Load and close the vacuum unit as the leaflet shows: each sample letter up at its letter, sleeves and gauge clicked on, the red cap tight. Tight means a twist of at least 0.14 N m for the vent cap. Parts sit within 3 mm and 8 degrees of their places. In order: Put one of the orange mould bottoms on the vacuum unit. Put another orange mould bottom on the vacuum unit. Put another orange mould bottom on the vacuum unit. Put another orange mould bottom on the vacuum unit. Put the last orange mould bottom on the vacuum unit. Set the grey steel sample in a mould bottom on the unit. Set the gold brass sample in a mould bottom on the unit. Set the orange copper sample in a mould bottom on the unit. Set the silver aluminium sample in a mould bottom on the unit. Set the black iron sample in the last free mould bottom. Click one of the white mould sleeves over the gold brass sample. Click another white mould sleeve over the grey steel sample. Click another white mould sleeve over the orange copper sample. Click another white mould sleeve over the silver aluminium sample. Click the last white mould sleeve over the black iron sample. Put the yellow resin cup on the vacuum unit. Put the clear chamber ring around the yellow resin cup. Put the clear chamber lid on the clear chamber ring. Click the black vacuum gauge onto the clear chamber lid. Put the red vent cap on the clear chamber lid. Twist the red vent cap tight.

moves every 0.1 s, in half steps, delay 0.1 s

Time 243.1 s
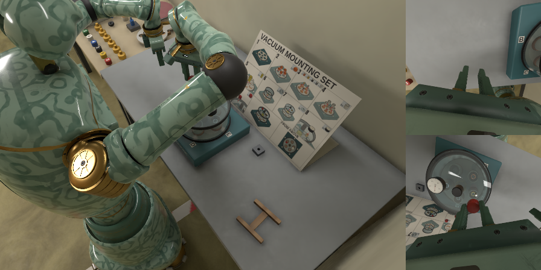C555 R482660419500600500408500539027e506595351 L451676462500600500525500403023e387633494

R500518500
R499510497
hold
hold
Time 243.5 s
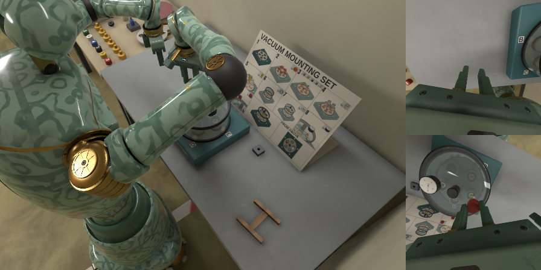C555 R482664420500600500407500538027e506598353 L451676462500600500525500403023e387633494

hold
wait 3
R498514499
R497530498
R496538499
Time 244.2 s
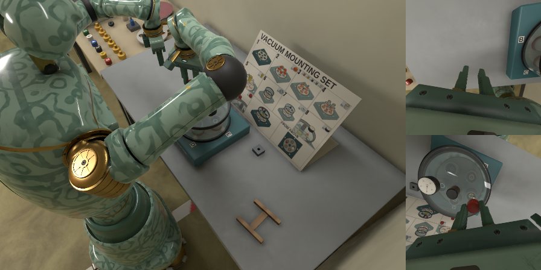C555 R482666420500600499407500538027e506598353 L451676462500600500525500403023e387633494

R497536501
R498526499
R498518499
R501512498
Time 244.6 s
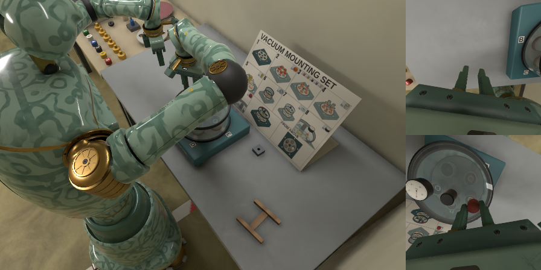C555 R482672420500600500407500538027e507603354 L451676462500600500525500403023e387633494

R500512500
R500512500
R498512499
hold
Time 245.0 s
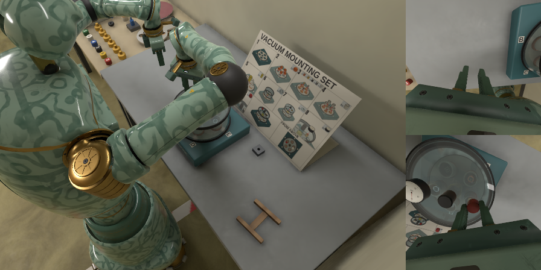C555 R482675420500600500407500538027e508604354 L451676462500600500525500403023e387633494

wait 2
R498506499
R498506499500508500500
R498508499500544500500
R498508499502584501500
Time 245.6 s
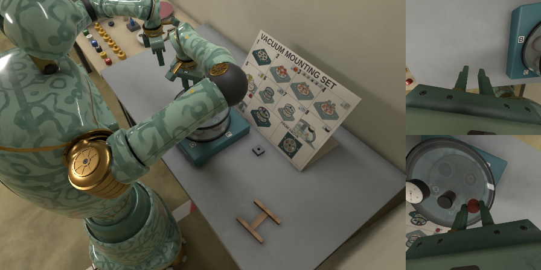C555 R482675420500600500408500540027e508604354 L451676462500600500525500403023e387633494

R498508499502604501500
R498508499502610501500
R498508499501610503500
R498508499501610503500
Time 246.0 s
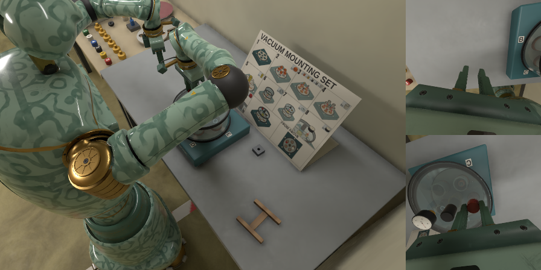C555 R482675420500600500454500589027e508606354 L451676462500600500525500403023e387633494

R498508499502610501500
R498508499502610501500
R498508499502610501500
R500508500502610501500
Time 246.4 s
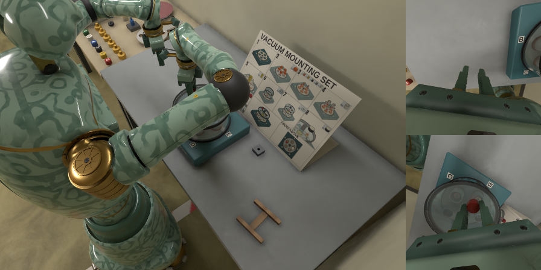C555 R482675420500600500531500595027e509609354 L451676462500600500525500403023e387633494

R500508500502610501500
R500508500502610501500
R500508500502610501500
R500508500502610501500
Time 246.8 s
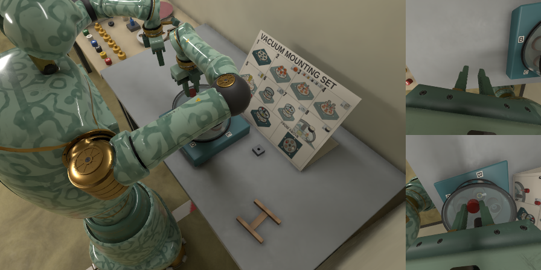C555 R482675420500600500590500544027e510612354 L451676462500600500525500403023e387633494

R500508500500610500500
R500508500500610500500
R500508500500610500500
R500508500500610500500
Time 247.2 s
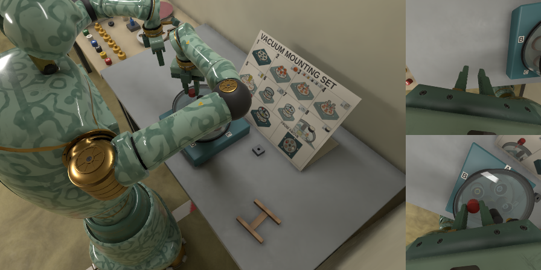C555 R482675420500600500594500466027e511616353 L451676462500600500525500403023e387633494

R498508499502610501500
R498508499502610501500
R498508499500610500500e501536503
R498508499500610500500
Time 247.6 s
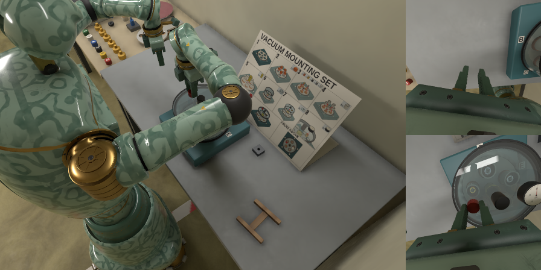C555 R482675420500600500541500409027e511620353 L451676462500600500525500403023e387633494

R498508499502610501500
R498508499502610501500
R498508499502610501500
R498508499502610501500
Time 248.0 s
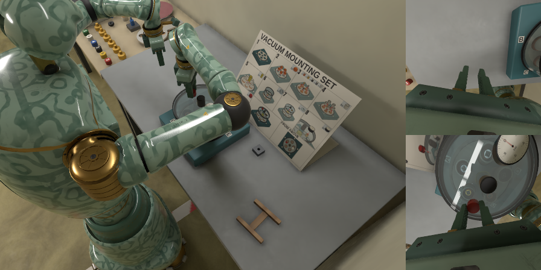C555 R482676420501600500463500407027e511626354 L451676462500600500525500403023e387633494

R498508499502610501500
R498508499502610501500
R498508499502610501500
R498508499502604501500
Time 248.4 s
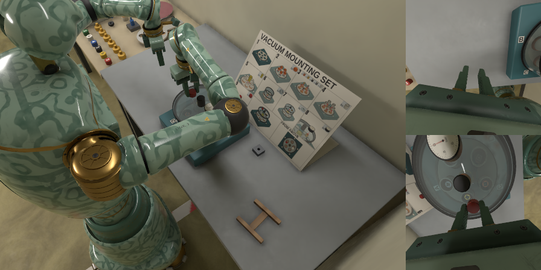C555 R482676420501600500408501461027e510632354 L451676462500600500525500403023e387633494

R498508499502566501500
R498508499499526502500
hold
hold
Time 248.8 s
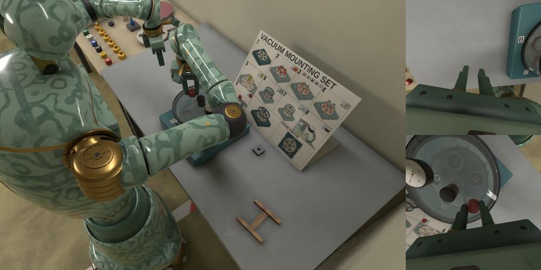C555 R482676420500600500400500510027e510635355 L451676462500600500525500403023e387633494

R498506499500500500511
R498504499500492500500
R498500499499454502500
R500496500499414502500
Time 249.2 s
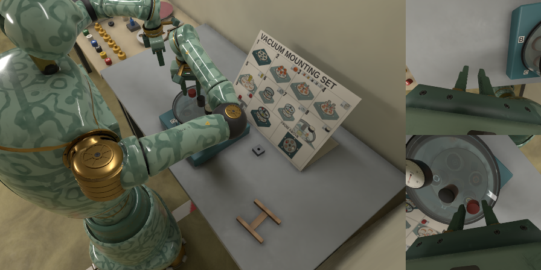C555 R482676420500600500400500508038e510636355 L451676462500600500525500403023e387633494

R501496498500394500500
R501498498500390500500e504476498
R498498499500388500500
R498498499500390500500
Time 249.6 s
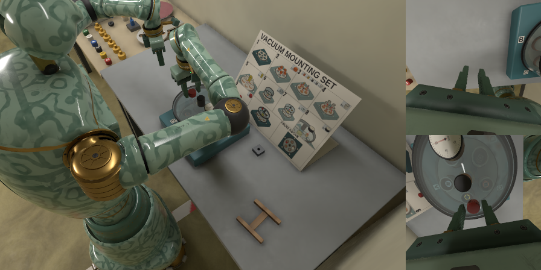C555 R482676420500600500419500441038e511630354 L451676462500600500525500403023e387633494

R500496500500390500500
R500498500500390500500
R500498500500388500500
R498498499500388500500
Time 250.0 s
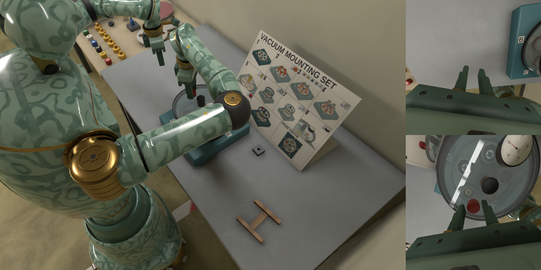C555 R482676420500600500488500401038e511624354 L451676462500600500525500403023e387633494

R498496499498390499500
R498498499498390499500
R500498500500390500500
R500498500500390500500e499486497
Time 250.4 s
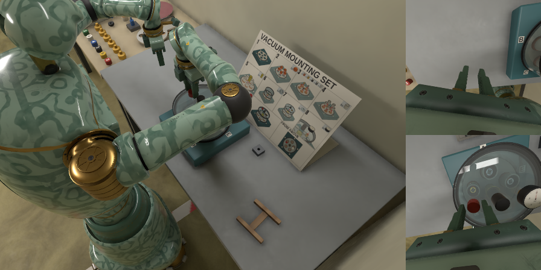C555 R482675420500600499564499423038e511618354 L451676462500600500525500403023e387633494

R501498498500388500500
R498496499500388500500
R500496500500390500500
R500498500500390500500
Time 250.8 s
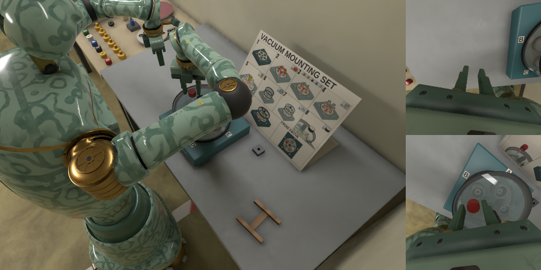C555 R482675420500600500600500494038e510614353 L451676462500600500525500403023e387633494

R500498500500390500500
R498498499500388500500
R498498499498388499500
R498498499498396499500
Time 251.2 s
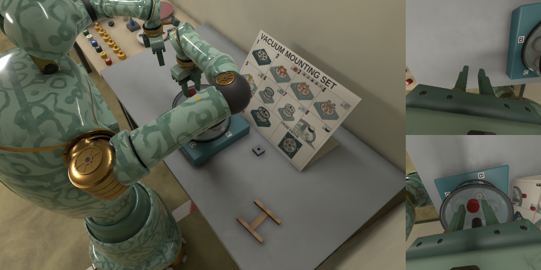C555 R482675420500600500573500569038e510610353 L451676462500600500525500403023e387633494

R500498500500434500500
hold
hold
R499498497500500500478
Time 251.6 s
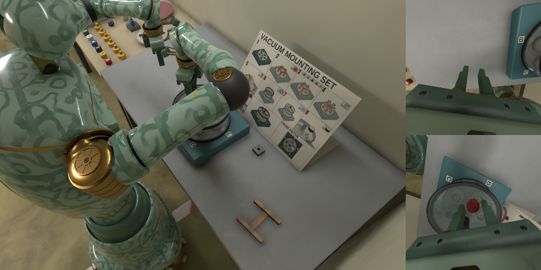C555 R482675420500600500531500595038e509607354 L451676462500600500525500403023e387633494

hold
hold
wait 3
R500504500
R500506500500508500500
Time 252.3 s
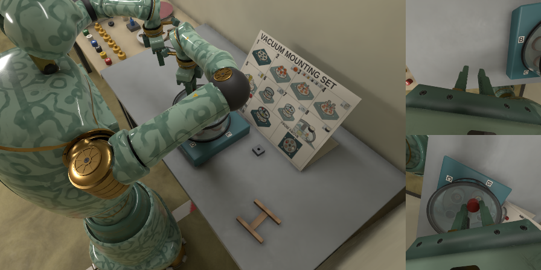C555 R482675420500600500531500595027e509607353 L451676462500600500525500403023e387633494

R500508500500546500500
R500508500500588500500
R500508500500608500500e506530502
R500508500502612501500e507532500
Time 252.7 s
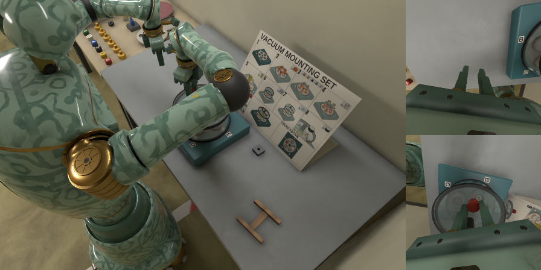C555 R482675420500600500559500581027e509608354 L451676462500600500525500403023e387633494

R500508500502612501500
R500508500502612501500
R500508500500612500500
R500508500500612500500
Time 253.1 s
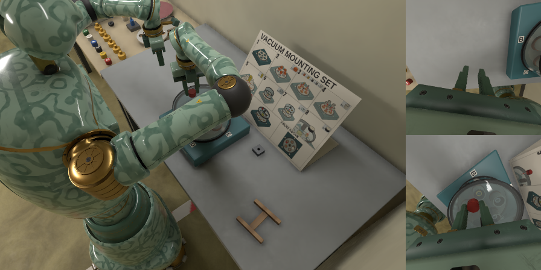C555 R482675420500600500599500512027e510613353 L451676462500600500525500403023e387633494

R500508500502612501500
R500508500502614501500
R498508499502614501500
R498508499502612501500
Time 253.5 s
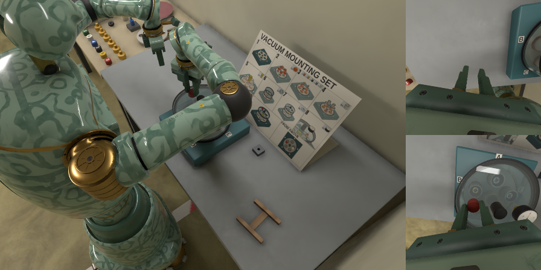C555 R482675420500600500577500436027e511617353 L451676462500600500525500403023e387633494

R498508499500612500500
R498508499500612500500
R498508499502612501500e500540500
R498508499502612501500
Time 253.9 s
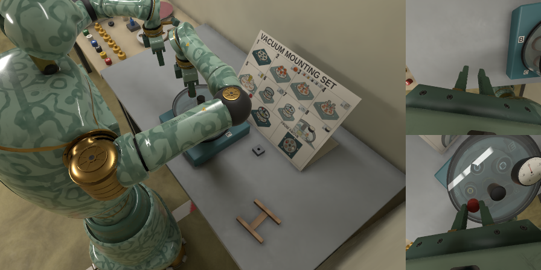C555 R482675420501600500506500400027e511621354 L451676462500600500525500403023e387633494

R498508499502614501500
R498508499502614501500
R498508499502612501500
R498508499502612501500
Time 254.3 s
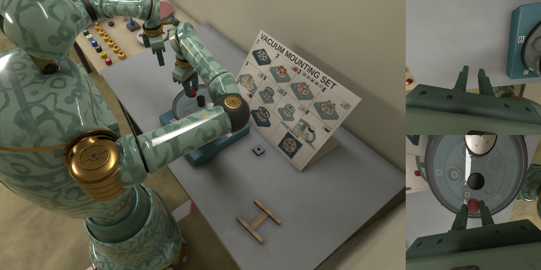C555 R482675420501600500431500427027e511628354 L451676462500600500525500403023e387633494

R498508499502612501500
R498508499502606501500
R498508499500568500500
R498508499499526502500
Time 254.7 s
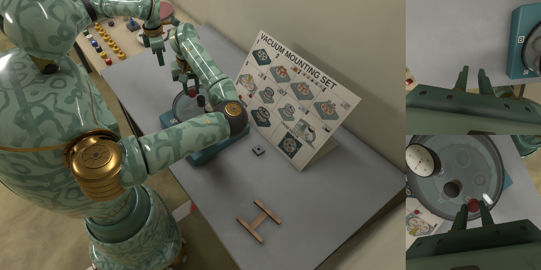C555 R482675420500600500400500498027e510634354 L451676462500600500525500403023e387633494

hold
hold
R498506499500500500511
R498504499500494500500
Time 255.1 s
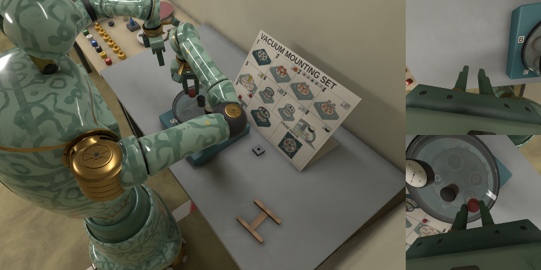C555 R482675420500600500400500509027e510635355 L451676462500600500525500403023e387633494

R498504499499456502500
R500498500499414502500
R500498500500392500500
R500498500500390500500
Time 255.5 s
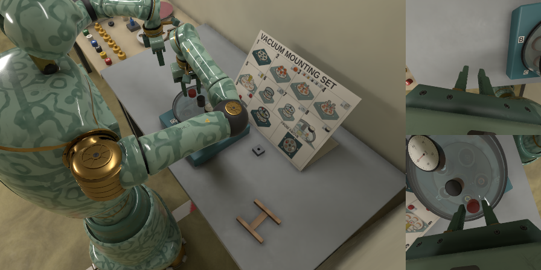C555 R482676420500600500405500468038e510633354 L451676462500600500525500403023e387633494

R498498499500390500500e504476498
R498498499500388500500
R498498499500388500500
R500498500500390500500
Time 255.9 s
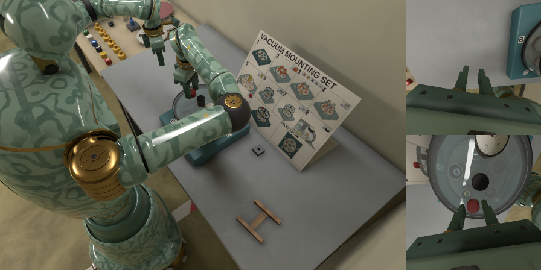C555 R482676420500600500459500409038e511627354 L451676462500600500525500403023e387633494

R500498500498390499500
R500498500498390499500
R498498499500390500500
R499498497500388500500
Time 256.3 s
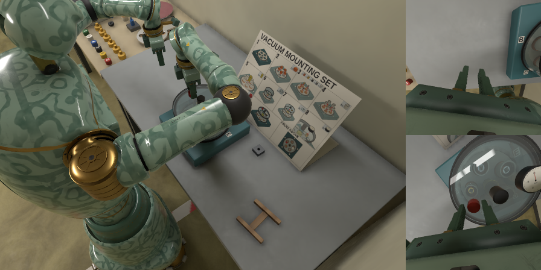C555 R482675420500600499538499407038e511620354 L451676462500600500525500403023e387633494

R501498498500388500500
R500498500500390500500e498484499
R500498500500390500500
R498498499500388500500
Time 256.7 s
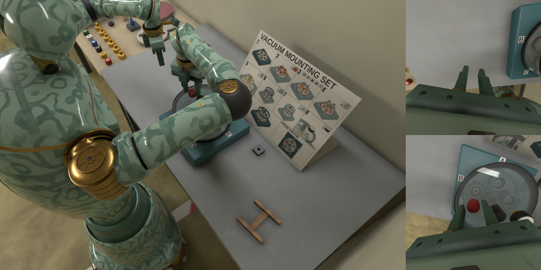C555 R482675420500600500593500464038e511616353 L451676462500600500525500403023e387633494

R498498499500388500500
R500498500500390500500
R500500500500390500500
R498498499500390500500
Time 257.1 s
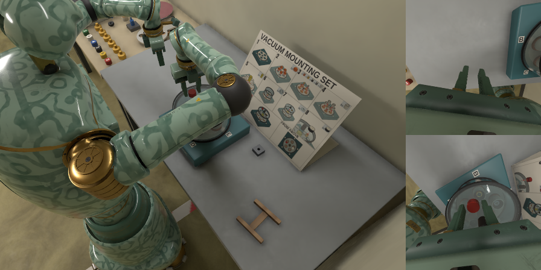C555 R482675420500600500590500543038e510611353 L451676462500600500525500403023e387633494

R498498499498390499500
R500498500498396499500
R500498500500434500500
R500498500500476500500
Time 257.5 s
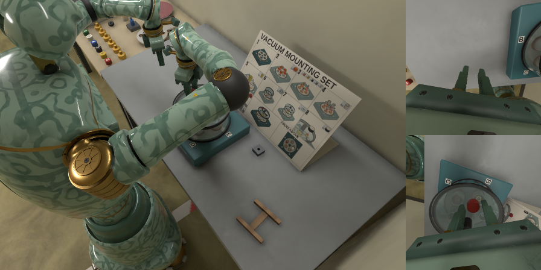C555 R482675420500600500535500594038e509608354 L451676462500600500525500403023e387633494

R499500497500496500500
R499500497500500500478
hold
hold
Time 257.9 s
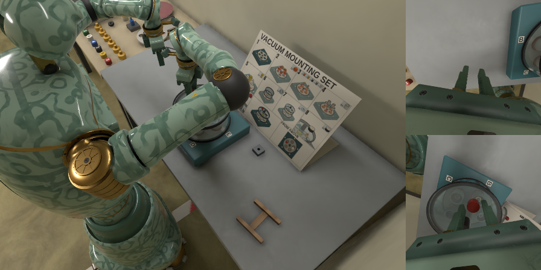C555 R482675420500600500531500595027e509607354 L451676462500600500525500403023e387633494

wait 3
R500504500
R500508500500508500500
R500510500500546500500e504520501
R500510500500586500500
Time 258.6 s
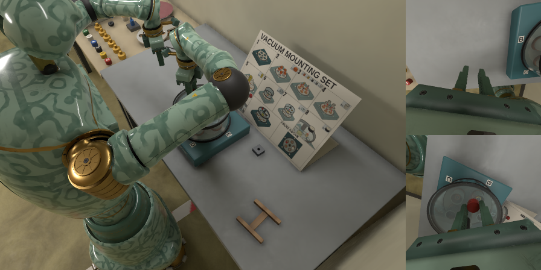C555 R482675420500600500537500593027e509607354 L451675462500600500525500403023e387633494

R500510500502608501500
R500510500502612501500
R500510500502612501500
R500510500500612500500
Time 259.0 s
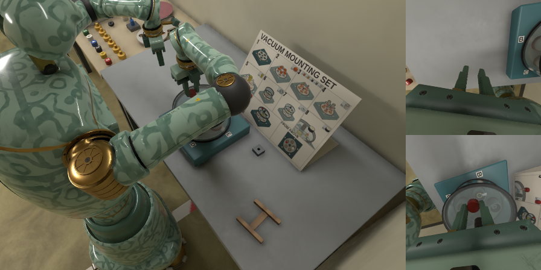C555 R482675420500600500591500542027e510611353 L451676462500600500525500403023e387633494

R500510500500612500500
R500510500500612500500
R498510499502614501500
R498510499502614501500
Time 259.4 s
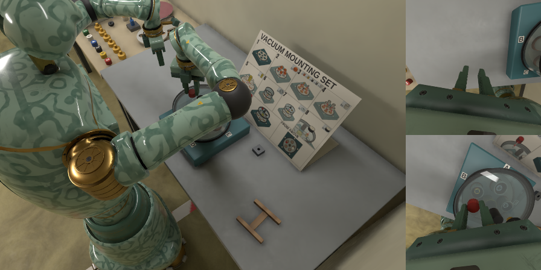C555 R482675420500600500593500463027e510615353 L451676462500600500525500403023e387633494

R498510499500612500500
R498510499500612500500e501536503
R498510499502612501500
R498510499501612503500
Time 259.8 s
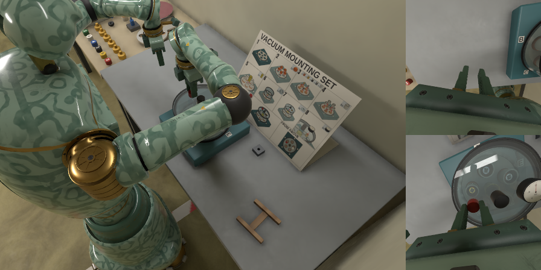C555 R482675419501600500536500407027e511619353 L451676462500600500525500403023e387633494

R498510499501612503500
R498510499500612500500
R498510499500614500500
R498510499502614501500
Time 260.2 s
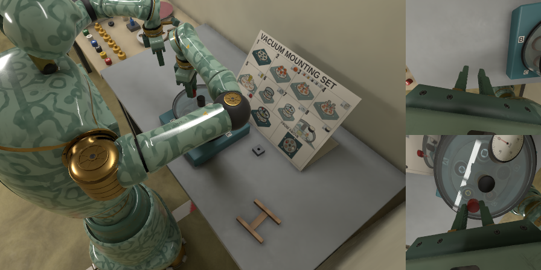C555 R482675420501600500457500410027e511625354 L451676462500600500525500403023e387633494

R498510499502612501500
R498510499502612501500
R498510499502612501500
R498510499502606501500
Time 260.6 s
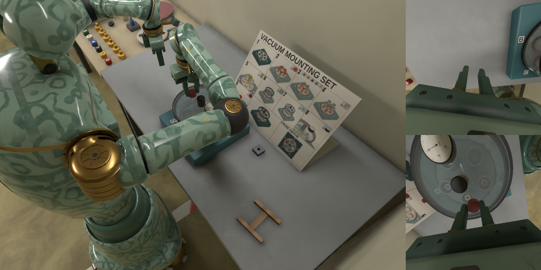C555 R482675420501600500405501470027e510631354 L451676462500600500525500403023e387633494

R498510499499568502500
R498510499499526502500
hold
hold
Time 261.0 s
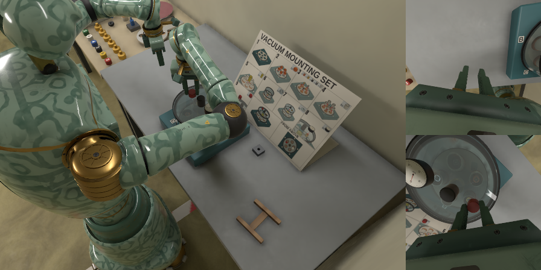C555 R482675420500600500400500510027e510634354 L451676462500600500525500403023e387633494

R498506499500500500511
R498504499500494500500
R498504499499456502500
R498500499499414502500e504484498
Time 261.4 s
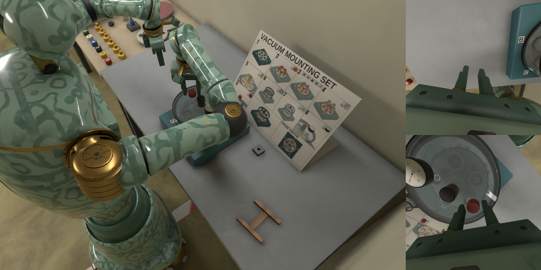C555 R482676420500600500400500504038e510635354 L451676462500600500525500403023e387633494

R500498500500392500500
R500498500500390500500
R500498500500390500500
R498498499500388500500
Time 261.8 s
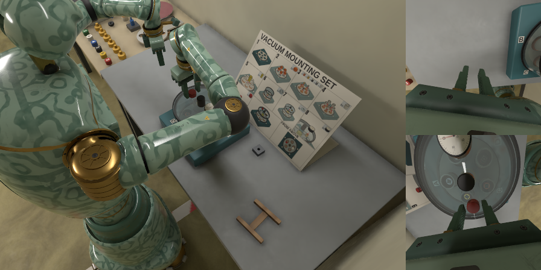C555 R482676420500600500425500433038e511630354 L451676462500600500525500403023e387633494

R498498499500388500500
R500498500500390500500
R500498500500390500500
R500498500500388500500
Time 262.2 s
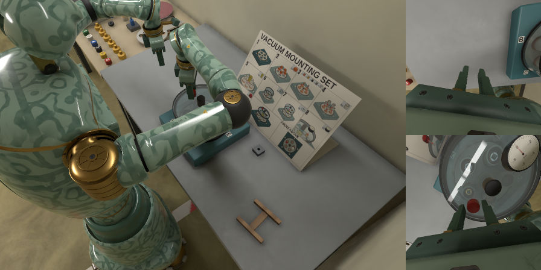C555 R482676420500600500498500400038e511623354 L451676462500600500525500403023e387633494

R498498499500388500500e499482502
R498498499500390500500
R500498500501390498500
R500498500501390498500
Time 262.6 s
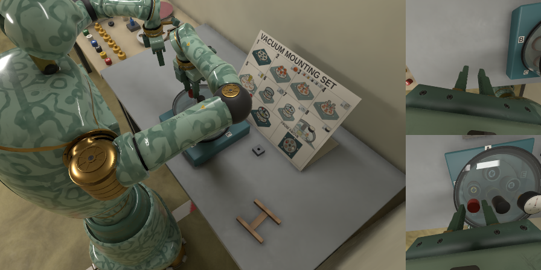C555 R482676420500600500571500430038e511619353 L451676462500600500525500403023e387633494

R498498499498388499500
R498498499498388499500
R500498500500390500500
R500498500500390500500
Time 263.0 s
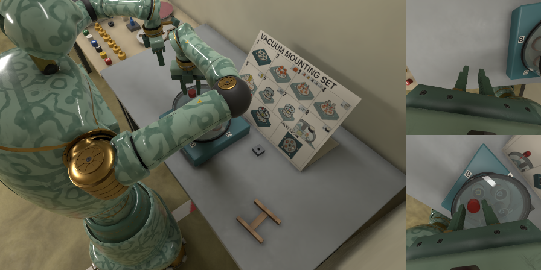C555 R482676420501600500600499504038e510613354 L451676462500600500525500403023e387633494

R501500498500390500500
R498498499500388500500
R498498499498388499500
R500498500498396499500
